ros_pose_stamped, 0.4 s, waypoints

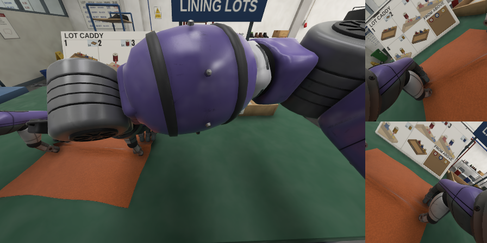R 458 138 17, 6 0 -100, 100 8 6, 30, tips 14 21 125, 21 66 125, 4 66 125, -13 67 122. L 439 369 15, 6 0 -100, -100 -7 -6, 19, tips 15 -32 123, 21 -66 125, 4 -67 125, -13 -67 121. Base. Camera 234 7 270, 80 6 -60, 8 -100 0
right_pose: {position: {x: 0.4575, y: 0.1381, z: 0.0172}, orientation: {x: 0.679, y: 0.734, z: 0.022, w: 0.021}}
right_gripper: {position: 0.0303}
right_thumb: {thumb_x: 0.0142, thumb_y: 0.0209, thumb_z: 0.1249}
right_index: {index_x: 0.0212, index_y: 0.0663, index_z: 0.1253}
right_middle: {middle_x: 0.0038, middle_y: 0.0662, middle_z: 0.1253}
right_ring: {ring_x: -0.0126, ring_y: 0.0670, ring_z: 0.1218}
left_pose: {position: {x: 0.4386, y: 0.3688, z: 0.0153}, orientation: {x: -0.732, y: 0.680, z: -0.021, w: 0.022}}
left_gripper: {position: 0.0195}
left_thumb: {thumb_x: 0.0154, thumb_y: -0.0318, thumb_z: 0.1232}
left_index: {index_x: 0.0209, index_y: -0.0660, index_z: 0.1250}
left_middle: {middle_x: 0.0038, middle_y: -0.0665, middle_z: 0.1252}
left_ring: {ring_x: -0.0125, ring_y: -0.0670, ring_z: 0.1215}
base: {forward: 0.0000, left: 0.0000, turn_left: 0.000}

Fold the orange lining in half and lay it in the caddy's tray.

right_pose: {position: {x: 0.4599, y: 0.1370, z: 0.0140}, orientation: {x: 0.680, y: 0.733, z: 0.023, w: 0.023}}
right_gripper: {position: 0.0105}
right_thumb: {thumb_x: 0.0156, thumb_y: 0.0378, thumb_z: 0.1221}
right_index: {index_x: 0.0212, index_y: 0.0601, index_z: 0.1243}
right_middle: {middle_x: 0.0038, middle_y: 0.0621, middle_z: 0.1243}
right_ring: {ring_x: -0.0126, ring_y: 0.0610, ring_z: 0.1218}
left_pose: {position: {x: 0.4395, y: 0.3691, z: 0.0145}, orientation: {x: -0.732, y: 0.680, z: -0.022, w: 0.023}}
left_gripper: {position: 0.0225}
left_thumb: {thumb_x: 0.0154, thumb_y: -0.0283, thumb_z: 0.1243}
left_index: {index_x: 0.0209, index_y: -0.0663, index_z: 0.1248}
left_middle: {middle_x: 0.0038, middle_y: -0.0660, middle_z: 0.1254}
left_ring: {ring_x: -0.0126, ring_y: -0.0671, ring_z: 0.1215}
